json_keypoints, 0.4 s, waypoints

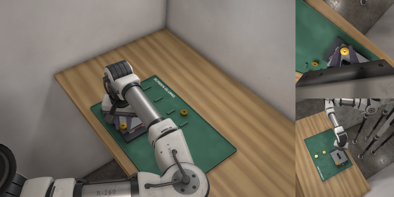R 578 230 52, 0 0 -100, -87 49 0, 25. Base. Camera 399 -345 819, 29 62 -73, 91 -41 1
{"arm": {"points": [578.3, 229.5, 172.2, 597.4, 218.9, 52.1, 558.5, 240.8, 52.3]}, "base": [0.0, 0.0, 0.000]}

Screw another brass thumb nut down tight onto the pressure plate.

{"arm": {"points": [578.2, 229.7, 172.2, 587.7, 213.2, 52.2, 568.2, 246.5, 52.3]}, "base": [-0.1, -0.1, 0.000]}
